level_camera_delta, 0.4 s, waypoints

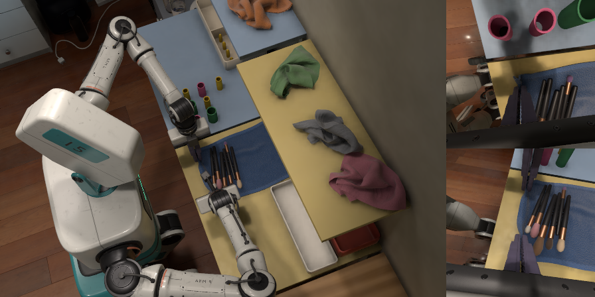R -159 1492 618, -19 87 46, 93 0 37, 4. L -218 1495 763, 5 99 -13, 93 0 37, 4. Base. Camera 1515, -8 88 47, 100 9 0

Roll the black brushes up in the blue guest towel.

R503477501500500500496 L502477501500501500496 B500500500
